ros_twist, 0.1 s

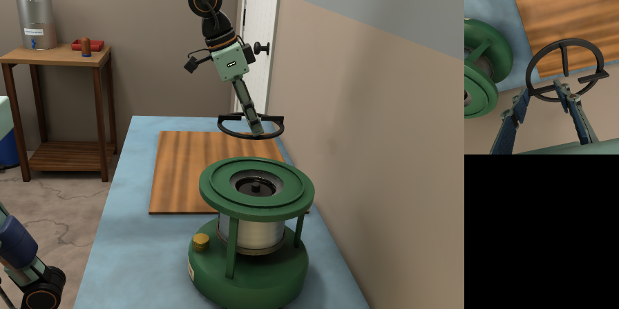R 660 48 243, 43 0 -91, -1 100 0, 54. Base. Camera 497 -784 568, 13 89 -44, 99 -11 7

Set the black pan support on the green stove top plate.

twist: {linear: {x: -0.028, y: -0.229, z: 0.079}, angular: {x: 0.00, y: 0.00, z: 0.00}}
gripper: {position: 0.044}
cmd_vel: {linear: {x: 0.000, y: 0.000}, angular: {z: 0.00}}
